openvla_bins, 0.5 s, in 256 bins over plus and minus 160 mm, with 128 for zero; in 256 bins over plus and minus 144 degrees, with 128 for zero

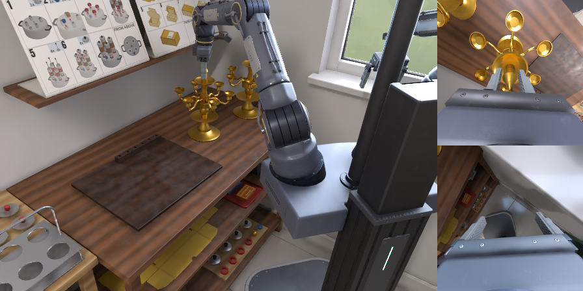R 578 -222 1285, -5 67 74, 100 -2 8, 110. L -55 -282 1400, -3 84 54, -9 54 -84, 37. Base. Camera 799, 3 -84 -54

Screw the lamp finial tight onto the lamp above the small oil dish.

128 128 128 128 128 128 255 128 128 128 130 82 99 86 128 128 128
